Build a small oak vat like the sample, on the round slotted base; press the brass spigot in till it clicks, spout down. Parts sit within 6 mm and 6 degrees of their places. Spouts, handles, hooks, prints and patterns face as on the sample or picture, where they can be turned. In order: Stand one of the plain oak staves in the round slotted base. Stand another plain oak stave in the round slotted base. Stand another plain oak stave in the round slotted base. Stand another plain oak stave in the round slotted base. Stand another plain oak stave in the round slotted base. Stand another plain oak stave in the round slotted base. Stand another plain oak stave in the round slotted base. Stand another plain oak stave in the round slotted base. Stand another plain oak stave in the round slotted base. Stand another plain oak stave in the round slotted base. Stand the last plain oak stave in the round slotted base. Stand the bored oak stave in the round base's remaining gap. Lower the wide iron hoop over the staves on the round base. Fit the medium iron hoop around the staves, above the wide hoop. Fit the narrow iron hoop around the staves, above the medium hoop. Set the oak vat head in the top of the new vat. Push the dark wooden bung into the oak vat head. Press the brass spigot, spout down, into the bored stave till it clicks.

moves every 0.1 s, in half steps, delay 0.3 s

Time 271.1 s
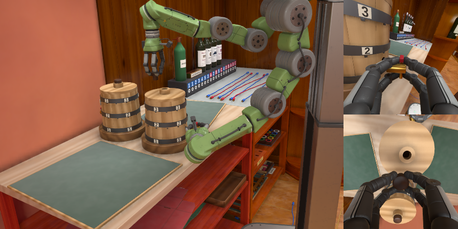C521 R479584608500600500456500410013t519486646i518515646m482515646r482485646e552542623 L521639573507510599599484494003t518511646i518492647m482491646r482510646e583600534

Rt500505498i500493497m500493497r500507497
Ri500493497
Ri500493498r500506498
Rm500494498
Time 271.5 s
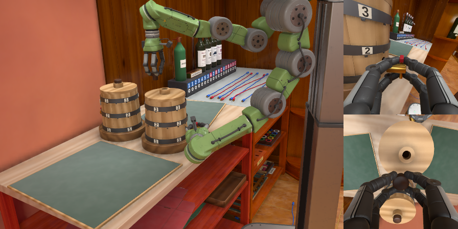C521 R479584608500600500456500410013t519486646i518515646m482515646r482485646e552542623 L521639573507510599599484494003t518511646i518492647m482491646r482510646e583600534

Rt499505498i500492498m500492498r500508498 B498504495
B494513481
Rm501493497r501507497 B490525465
Rt500504499i501494498m501494498r501506498 B488531456
Rt500503499i501495498m501496498r501504498 B489528461
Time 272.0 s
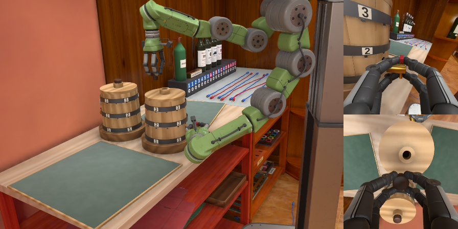C521 R479584609500600500456500410012t519487646i518514646m482515646r482485646e552542623 L521639573508510599599484494003t518511646i518492647m482491646r482510646e583600534

Ri501497498m501497499r501503499 B493516477
Rt499502499i501497499m501498499r501502499
Rr501503499
Rt499503499i501495499m501496499r501504499
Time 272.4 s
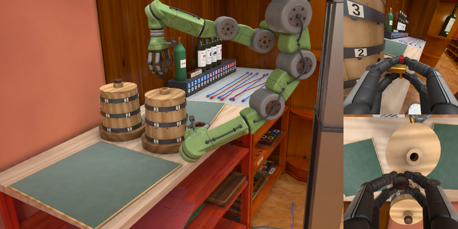C521 R485584613500600500447500415012t519486646i518514646m482515646r482485646e559542619 L523639573518510598597484483003t518511646i518492647m482491646r482510646e580600527

Rt500504498i501494498m501494498r501506498
Rt500505498i501493497m501493498
Ri501494497m501494498
Ri501494498
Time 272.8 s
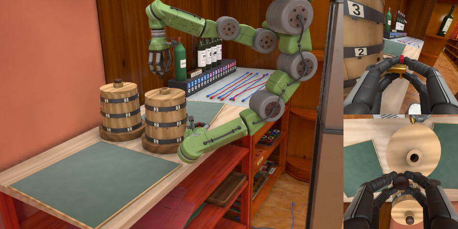C521 R485585614500600500446500416013t518486646i518515646m482516646r482485646e559542619 L522639573520510598597484482003t518511646i518492647m482491646r482510646e579600527

hold
hold
hold
R507502493500498500500 L506502508503504503500
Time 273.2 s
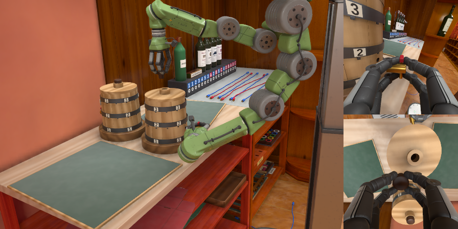C521 R485584613500600500446500416012t519486646i518514646m482515646r482485646e559542619 L523639573519510598597484482003t518511646i518492647m482491646r482510646e579600527

R511502472500494500500 L509508508506510506500
R515506445500488500500 L511518514513518510500
R517508432499486501500 L511522517517524511500
R514514441499488501500 L507518518514520508500
